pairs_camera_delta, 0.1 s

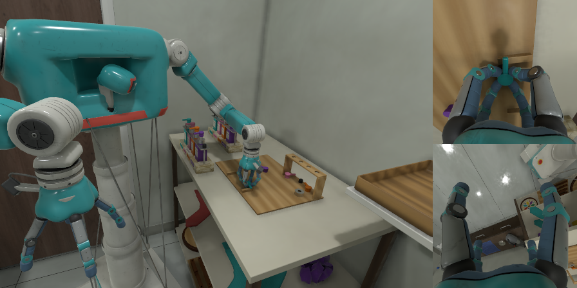R -241 170 408, -4 92 40, 75 -23 61, 126, tips 0 -73 123, 72 0 123, 0 72 123, -72 0 123. L 129 157 948, -4 92 40, -50 33 -80, 20, tips 0 17 122, 16 0 123, 0 -16 123, -17 0 123. Base. Camera 542, 4 -92 -40

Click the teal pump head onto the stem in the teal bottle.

R: position x=+0 y=+0 z=+0 thumb thumb_x=+0 thumb_y=+0 thumb_z=+0 index index_x=+0 index_y=+0 index_z=+0 middle middle_x=+0 middle_y=+0 middle_z=+0 ring ring_x=+0 ring_y=+0 ring_z=+0 | L: position x=+0 y=-3 z=-1 rotation rx=-0.1 ry=+0.1 rz=+0.1 grip=-16 thumb thumb_x=+0 thumb_y=-15 thumb_z=-8 index index_x=-21 index_y=+0 index_z=-13 middle middle_x=+0 middle_y=+21 middle_z=-13 ring ring_x=+21 ring_y=+0 ring_z=-12 | base forward=+0 left=+0 turn_left=+0.0
